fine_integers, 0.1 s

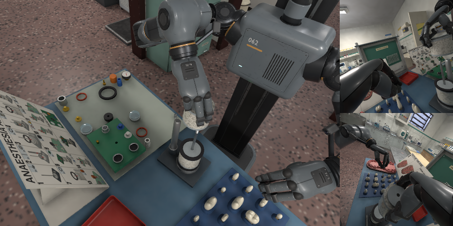R 501 -43 308, -15 13 -98, 65 76 1, 66, tips 16 3 125, 27 85 125, 6 85 124, -13 42 57. L 530 178 235, 23 -53 -82, -84 31 -44, 0, tips 16 -38 123, 24 -49 124, 6 -50 124, -13 -51 121. Base. Camera 849 101 723, -53 -35 -77, -62 78 7
50136,-4348,30760,-10301,-27688,-1124,6571,1645,310,12456,2708,8537,12453,560,8525,12415,-1346,4194,5708,52982,17799,23496,15415,-24740,9072,0,1568,-3808,12320,2363,-4892,12432,560,-5005,12400,-1296,-5148,12104,0,0,0

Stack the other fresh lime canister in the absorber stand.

50679,-2973,30110,-10220,-27776,-1274,5105,1766,2437,12435,2621,7179,12351,560,7365,12199,-1329,4159,5724,52939,17722,23530,15404,-24743,9078,0,1584,-4116,12241,2361,-5066,12422,560,-4992,12333,-1347,-5212,12105,1,-6,-4
